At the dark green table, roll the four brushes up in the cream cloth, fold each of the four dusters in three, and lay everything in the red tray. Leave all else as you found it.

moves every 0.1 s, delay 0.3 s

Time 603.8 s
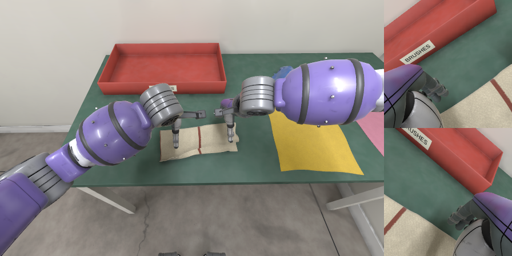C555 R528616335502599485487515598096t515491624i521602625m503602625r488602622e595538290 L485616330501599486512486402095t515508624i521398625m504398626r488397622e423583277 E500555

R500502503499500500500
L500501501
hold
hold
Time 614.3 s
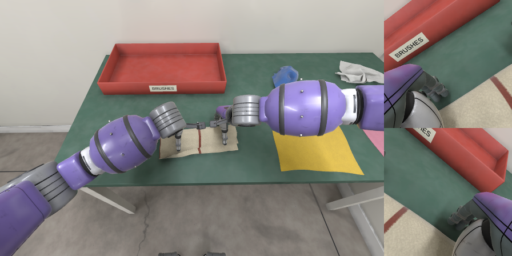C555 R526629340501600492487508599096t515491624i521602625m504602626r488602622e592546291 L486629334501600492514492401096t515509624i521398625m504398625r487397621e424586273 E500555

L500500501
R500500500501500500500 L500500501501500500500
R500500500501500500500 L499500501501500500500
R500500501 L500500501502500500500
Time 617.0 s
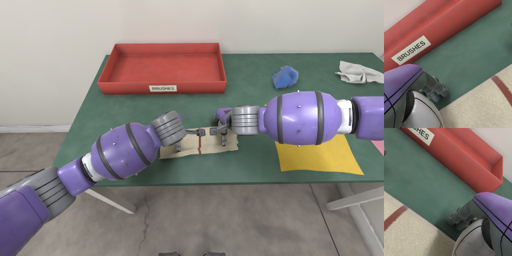C555 R526632341500600500487500599096t515491624i521602625m504602626r488602622e592550289 L485632335500600500514500401096t515509624i521398625m504398625r487397621e424587271 E500555

hold
R500500499t500506500i500495500m500495499r500495500 L500500499t500494500i500507500m500506500r500506500
R500500498t500512500i500489500m500490499r500490500 L500500498t500488500i500512500m500511500r500512500
R501500497t500512500i500489500m500488500r500489500 L500500497t500488500i500512500m500512500r500512500
R501500497t500512500i500490500m500487501r500489500 L501500497t500489500i500512500m500512500r500512500
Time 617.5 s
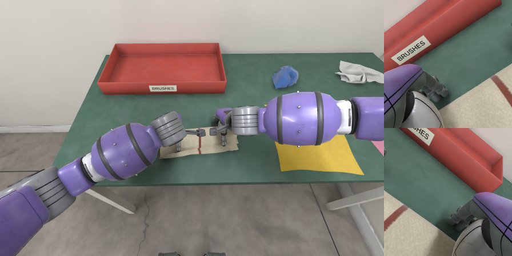C555 R526632341500600500487500599093t515493624i521600626m504601625r488601622e592550289 L485632335500600500514500401092t515507624i521401625m504399625r487399621e424587271 E500555

R500500497t500513500i500489500m500488500r500489500 L501501497t500487500i500513500m500512500r500512500
R500501497t500513500i500490500m500488500r500489500 L500501497t500487500i500512500m500512500r500512500
Rt500511500i500490500m500488500r500488500 L500500498t500489500i500512500m500512500r500512500
R501500498t501499500i500489500m500488500r500488500 L500500498t500501500i499500500m500512500r500512500
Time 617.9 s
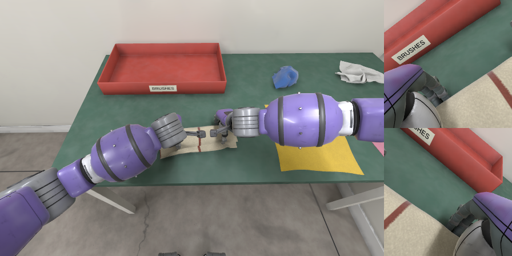C555 R526632339500600500487500599061t515509624i521585626m504584626r488586622e593550289 L486632334500600500514500401060t515492624i521417625m504415625r487416621e424588270 E500555

R501500498t501499500i500488500m500500499r500488500 L500501497t500497500i500501500m500501500r500501500
R501501497t501503500i500498499m500498499r500497499 L500502497t500487500i500504499m500501499r501502499
R500501497t501513500i500496499m500497499r500500499 L500501497t500479499i500508499m500502498r501503499
R500501497t501520499i500492498m500494499 Lt501478498i500509498m500505498r500503499
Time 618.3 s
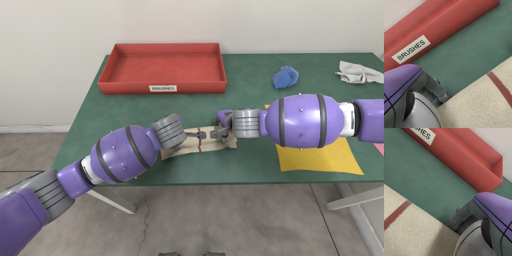C555 R527632339500600500487500599056t514506624i521577626m504577626r488573622e593551288 L486632333500600500513500401060t515497624i521421626m504423626r487424622e424588270 E500555

R500500497t501522498i500489498m500493499e500497501 L501500497
R500501497 L501502497r500503500
R500503497499500500500 L501503497t501479498i500509499m500506499r500502500
R500502498t501514498i500491499m500493499r500494500 L500501499t500488499i500508500m500507500r500502500
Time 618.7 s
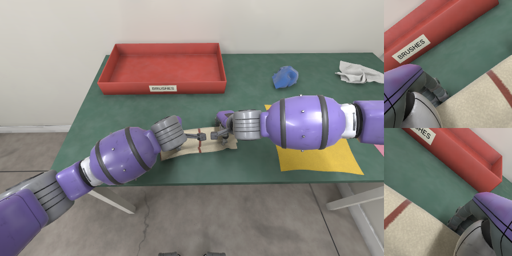C555 R527632338500600501487499599056t515507624i521578625m504578625r488571621e594550288 L486632332500600500513500401055t515492624i521423625m504422625r487421621e423588270 E500555

R500500498t501510498i500492499m500493499r500493500 L500500498t500491499i499508500m500507500
R501500498t501509498i500492499m500493499r500493500 L500500497t500491498i499508499m500507500
Rt500507498i500494499m501494499r500494500 Lt500492498i500507499m500507500r500502500
R500500499t500506499i500495499m500495500r500495500 Lt500493498i500507499m500506499
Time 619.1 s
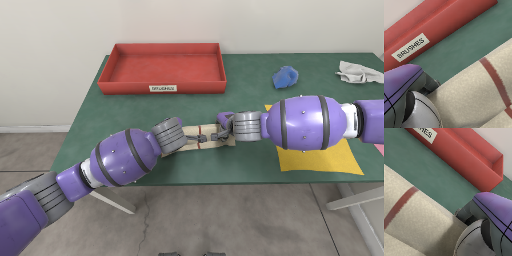C555 R527632336500600500487500599023t516529623i521564624m504568624r488568621e594550288 L486632331500600500514500401025t516472623i521433624m504430624r487424621e423589269 E500555

Rt500506499i499494499m500496500r500496500 Lt500494499r500502500
Rt500504500i499495500r500496500 Lt500495499i500506499m500504500
Rt500501500i500496500m500498500 Lt500498500i500504499m500502500
Rt500500501i500497500m500498501r500497500 Lt499502501i500501500m500501501
